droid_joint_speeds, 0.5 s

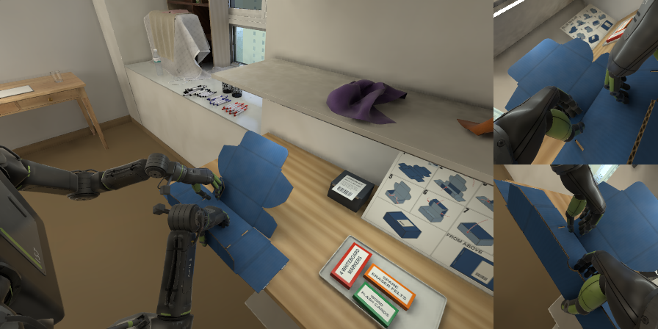R joints 23 13 -35 115 15 -88 14, 448 -46 887, 3 -3 -100, 89 46 1, 69, tips 15 5 125, 19 88 125, 3 89 125, -13 82 121, -27 85 109. L joints 29 25 -38 107 25 -59 17, 533 65 912, 27 -16 -95, -83 46 -32, 16, tips 15 -31 125, 21 -62 126, 4 -63 125, -13 -63 122, -28 -65 109. Torso joints 457. Base. Camera 230 -463 1518, 53 59 -61, 75 -66 1

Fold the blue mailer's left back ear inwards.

[0.00, 0.00, 0.00, 0.00, 0.00, 0.00, 0.00, 0.30, 0.000, 0.000, 0.000, 0.000, 0.000, 0.000, 0.000, 0.000, 0.000, 0.000, 0.000, 0.000, 0.000, 0.000, 0.000, -0.07, 0.53, 0.10, -0.01, 1.38, 0.57, -1.07, 0.35, 0.000, 0.045, -0.001, -0.001, -0.044, 0.000, 0.002, -0.056, -0.002, 0.000, -0.040, 0.000, 0.000, -0.039, 0.002, 0.001, 0.000, 0.000, 0.000]
